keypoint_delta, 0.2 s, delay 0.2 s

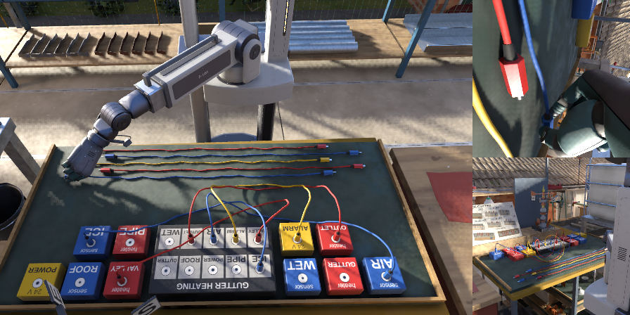R -505 810 612, -80 61 0, 2 3 -100, 0, tips 15 41 121, 17 63 123, 7 35 80, -8 29 69, -16 30 60. Base. Camera 849, 0 77 64, 100 0 0

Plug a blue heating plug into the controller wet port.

R503485500t501514494i501485496m500498493r500500495l500501497 B500500500
